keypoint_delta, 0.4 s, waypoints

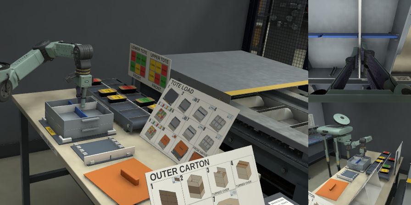R -281 628 1633, 0 100 0, -55 0 83, 3. Base. Camera 1549, 3 34 94, 100 -9 0

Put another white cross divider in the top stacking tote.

R501509500498499504503499497 B500500500
